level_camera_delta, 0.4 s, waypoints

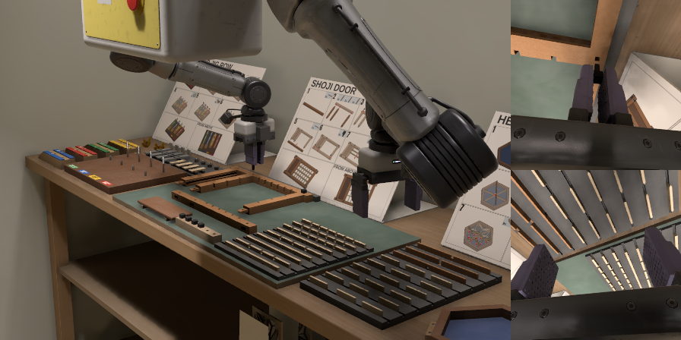R 230 428 1295, 0 100 0, -93 0 -36, 94. L -5 508 1924, 0 100 0, 81 0 59, 10. Base. Camera 581, 0 27 96, 100 1 0

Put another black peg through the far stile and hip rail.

R500500500 L500502500500500500490 B500500500
